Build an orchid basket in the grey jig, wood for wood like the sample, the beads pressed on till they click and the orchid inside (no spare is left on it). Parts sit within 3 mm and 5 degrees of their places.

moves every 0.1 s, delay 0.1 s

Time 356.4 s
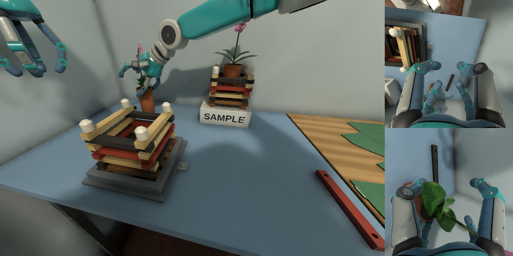C534 R450529373428565524479446582101t500443624i558500623m500557623r442500623e551472330 L426509317500600500423500436044t500529624i528500623m500472623r472500623e406437249 E473533

Ri489500500m500489500r511500500
Rt500506500i489500500m500489500r511500500
Rt500497500i488500500m500488500r499500500
R500498499t500491500i488500500m500488500
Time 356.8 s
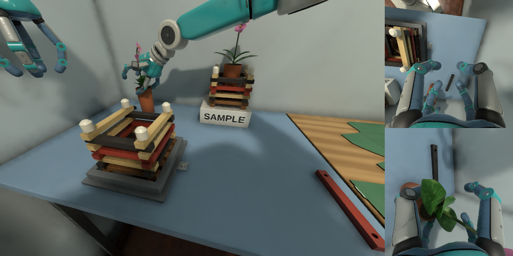C534 R450529373428565524479447582077t500453624i544500623m500543623r453500624e550472330 L426509317500600500423500436044t500529624i528500623m500472623r472500623e406437249 E473533

Ri488500500m500488500
Ri488500500m500488500
Ri487500500m500487500
Ri487500500m500487500
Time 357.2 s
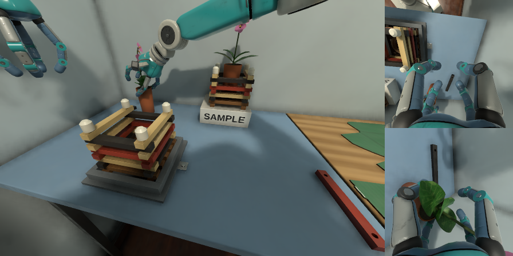C534 R450529373428565524479446582071t500444624i530500624m500529624r450500623e550472330 L426509317500600500423500436044t500529624i528500623m500472623r472500623e406437249 E473533

Rt500506500i496500499m500497499r503500500
Rt500512499i494500496m500494496r511500499
Rt500516498i489500493m500489493r519500498
Rt500516498i485500493m500485493r521500497
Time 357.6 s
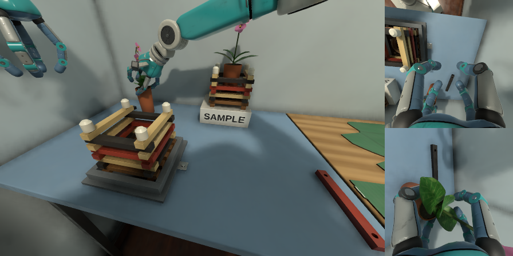C534 R450529373428565524479446582054t500452623i520500621m500520621r454500623e550472330 L426509317500600500423500436044t500529624i528500623m500472623r472500623e406437249 E473533

Rt500515498i488500495m500488495r521500496
Rt500515498i493500498m500494499r522500496
Rm500497501
Rr521499496
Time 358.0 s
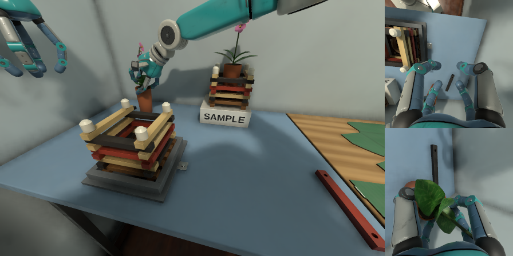C534 R449529373428565524479447582044t500454623i507500616m500512618r455500623e550472330 L426509317500600500423500436044t500529624i528500623m500472623r472500623e406437249 E473533

R501497499r521499496
R501493499m499497498r521498496
R500487499m499497498r521498496
R500477499500498500500m499497498r521497496
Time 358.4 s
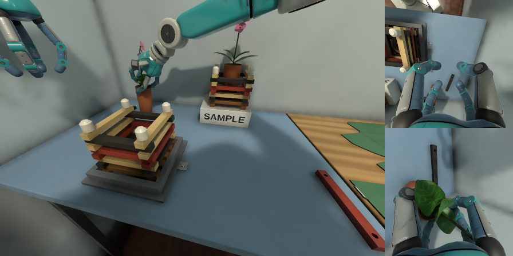C534 R450528373428565524479447582044t500454623i506500616m500512619r455500623e550471330 L426509317500600500423500436044t500529624i528500623m500472623r472500623e406437249 E473533

R501468496500495500500m499498499r521497496e507486501
R505461487500489500500m499498499r521496496e512485503
R507456477500483500500m498498499r521496496
R510459468500479500500m498498499r521496496
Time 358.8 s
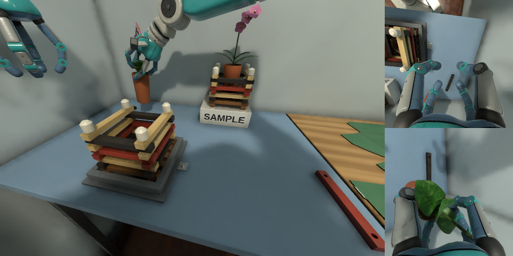C534 R451514370426565515469447579044t500454623i506500616m500512619r455500623e554466331 L426509317500600500423500436044t500529624i528500623m500472623r472500623e406438249 E473533

R511466461500476500500m498498500r521495496
R511472457500475500500m498498500r521495496
R512476455500473500500m498498500r521494496
R512479453500472500500m497498499r521494496e508499500
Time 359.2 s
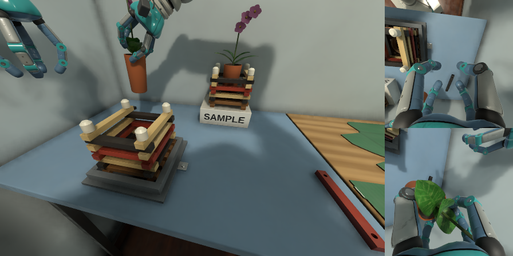C534 R455500352425565488443446563044t500454623i506500616m500512619r455500623e562464332 L426509317500600500423500436044t500529624i528500623m500472623r472500623e406438249 E473533

R512481452500472499500m497498499r521494496e502497500
R512483451500472499500m497498499r521493495e498499500
R512484450500472500500m497499500r521493496e497499500
R513487450500473500500m497499500r521493496
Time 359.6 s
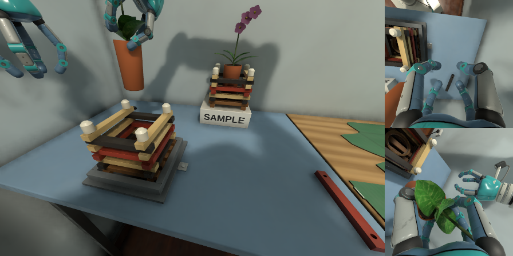C534 R462492331437566459422447534044t500454623i506500616m500512619r455500623e564464332 L426510317500600500423500436044t500529624i528500623m500472623r472500623e406438249 E473533

R512490451500475500500m497499500r521493496
R511492451500478500500m497499500r521492496
R511497456500483499500m497499500r521492496e495500500
R508501467500488500500m497499500r521492496e497501500
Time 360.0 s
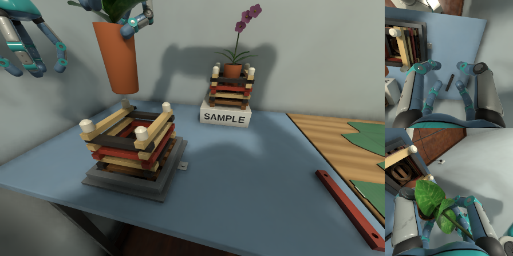C534 R468488309455566439416446505045t500454623i506500616m500512620r455500623e563464332 L426509317500600500423500436044t500529624i528500623m500472623r472500623e406437249 E473533

R505504479500492500500m497499499r521492495e498504500
R503503490m497499499r521492495e499503500
Rm497499500r521492496
R501499499m497499500r521492495
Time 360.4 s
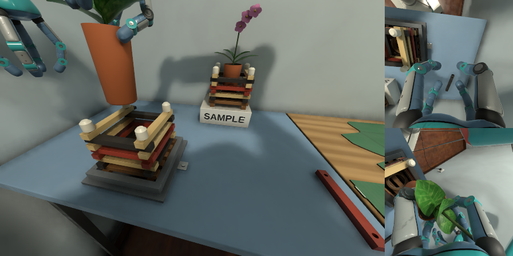C534 R470490302461566435416447496045t500454623i506500616m500512619r455500623e562464332 L426509317500600500423500436044t500529624i528500623m500472623r472500623e406437249 E473533

Rm497499500r521492496
R500499499501500499500m496499500r521492496
R500501498505500497500m496499500r521492496
R500506497509500494500m496499500r521492496
R500516497507500495500m496499500r521492496
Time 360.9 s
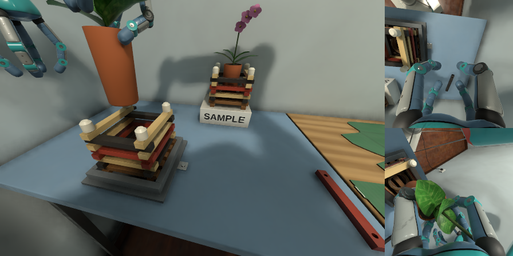C534 R470491301463568437414449495045t500454623i506500616m500513620r455500623e561463332 L426509317500600500423500436044t500529624i528500623m500472623r472500623e406437249 E473533

R500525498m496499500r521492496
R500531500m496499500r521492496
R500533500m496499500r521492496e501517500
R500533499m496499500r521492496e501514500
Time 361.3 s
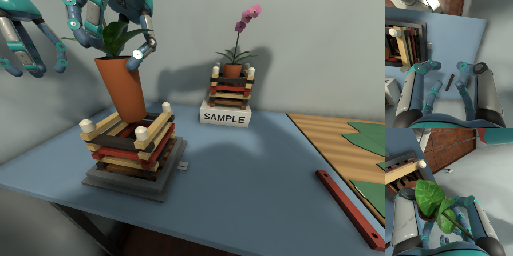C534 R470501301466573441412453492045t500454623i506500616m500513620r455500623e560466332 L426509317500600500423500436044t500529624i528500623m500472623r472500623e406437249 E473533

R501531499m496499500r521492496
R501523500501500500500m496499499r521492496
R500512500m496499499r521492496
R500506499m496499500r521492496
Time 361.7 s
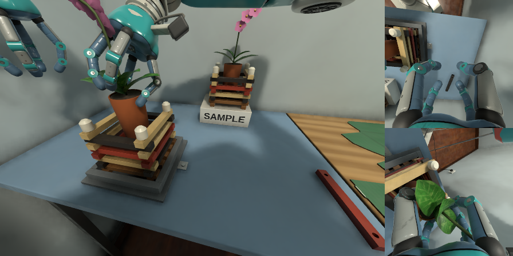C534 R470514301466573441412452491045t500454623i506500616m500513620r455500623e560472332 L426509317500600500423500436044t500529624i528500623m500472623r472500623e406437249 E473533

Rm496500500r521492496
Rm496499500r521492496
R501498499m496499500r521492496
Rm496499500r521492496
R501500499m496499500r521492496
R500502499m496499500r521492496
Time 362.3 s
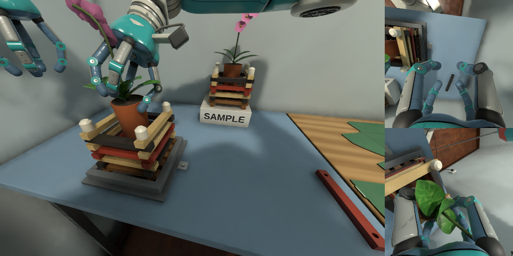C534 R470517301466574442412453491045t500454623i506500616m500513620r455500623e560473332 L426509317500600500423500436044t500529624i528500623m500472623r472500623e406437249 E473533

R500504499m496499500r521492496
R500504499m496499499r521492496
R501504499m496499499r521492496
R501504499m496499500r521492496
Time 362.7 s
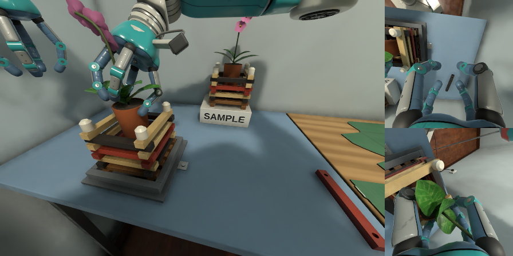C534 R470519301466574442412452491045t500454623i506500616m500513620r455500623e560475332 L426509317500600500423500436044t500529624i528500623m500472623r472500623e406437249 E473533

R501503499m496499500r521492496
R501503500m496499500r521492496
R501502500m496499500r521492496
R500501499m496499500r521492496
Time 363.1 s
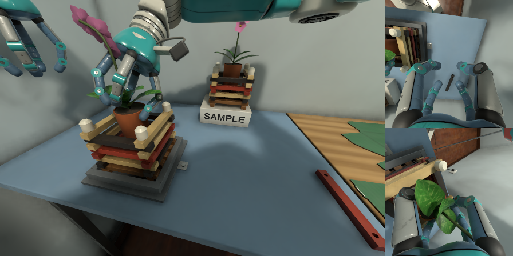C534 R470521301466574442413452491045t500454623i506500616m500513620r455500623e560476332 L426509317500600500423500436044t500529624i528500623m500472623r472500623e406437249 E473533

R500501499m496499500r521492496
R501501500m496499499r521492496
R501498499m496499499r521492496
Rm496499499r521492496
Rm496499500r521492496
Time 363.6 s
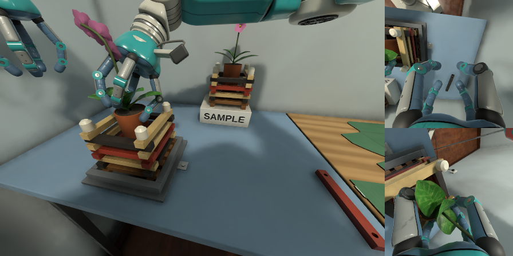C534 R470521301466574442413452491045t500454623i506500616m500513620r455500623e560476332 L426509317500600500423500436044t500529624i528500623m500472623r472500623e406437249 E473533

Rm496499500r521492496
Rm496499500r521492496
Rm496499500r521492496
Rt500510499m497499500r516497498
Rt500503500m499500500r505498500
R501497500t500499500i501500500m500501500r499500500
Rt500498500i502500500m500502500r498500500
Rt500497500i504500501m500504500r498500500
Rt500496500i505500501m500505500r497500500
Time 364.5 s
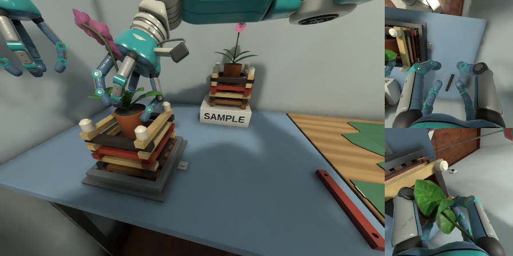C534 R470521301466574442413452491048t500452623i507500616m500514620r453500623e560476332 L426509317500600500423500436044t500529624i528500623m500472623r472500623e406437249 E473533

Rt500488500i525500506m500523503r488500500
R502498501t500485500i541500507m500537504r483500500
R504497504t500491500i539500505m500533502r489500500
R507494509t500498500i526500501m500522500r498500500
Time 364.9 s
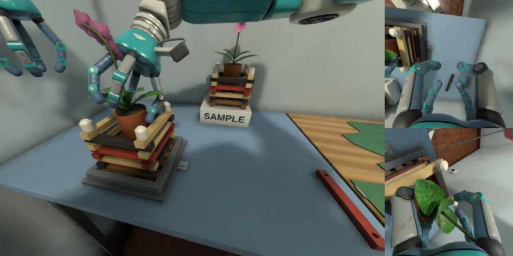C534 R470521301466574442412452491079t500441623i528500622m500533623r442500623e560476332 L426509317500600500423500436044t500529624i528500623m500472623r472500623e406437249 E473533

R509492514i513500500r504500500
R512490518t500503500i506500500r506500500
R515487522t500505500r505500500
R517485525t500505500
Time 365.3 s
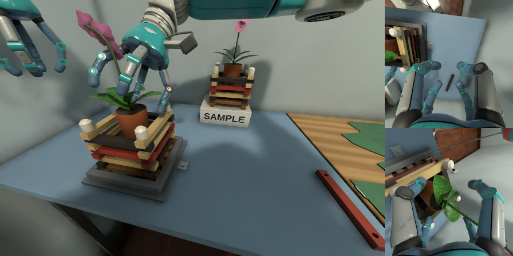C534 R474518308466574442412453491102t500439623i554500624m500555623r441500623e564475332 L426509317500600500423500436044t500529624i528500623m500472623r472500623e406437249 E473533

R518482527
R517481526
R516481524e509489500
R513482519e506489500
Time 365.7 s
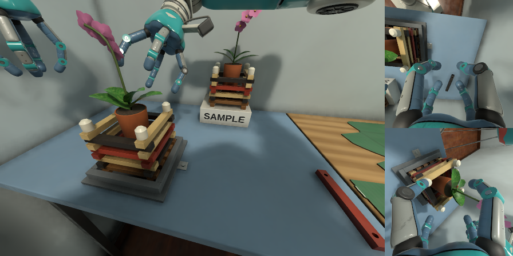C534 R481511320466574442412452491097t500444623i555500624m500555623r444500623e569472332 L426509317500600500423500436044t500529624i528500623m500472623r472500623e406437249 E473533

R509485513e503492500
R505491507
hold
hold
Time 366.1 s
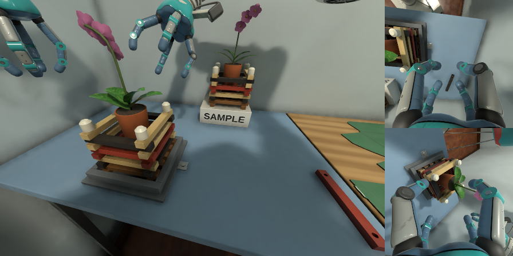C534 R485506327466574442412453491097t500444623i555500624m500555623r444500623e571468332 L426509317500600500423500436044t500529624i528500623m500472623r472500623e406437249 E473533

hold
hold
hold
hold
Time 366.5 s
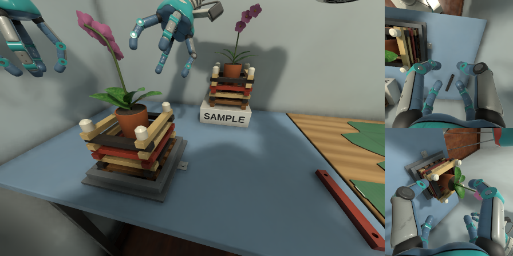C534 R485505327466574442412453491097t500444623i555500624m500555623r444500623e571468332 L426509317500600500423500436044t500529624i528500623m500472623r472500623e406437249 E473533

hold
hold
hold
hold
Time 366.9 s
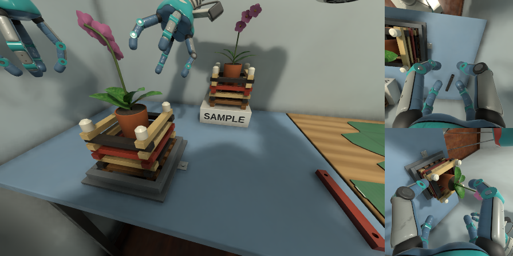C534 R485505327466574442412453491097t500444623i555500624m500555623r444500623e571468332 L426509317500600500423500436044t500529624i528500623m500472623r472500623e406437249 E473533

done
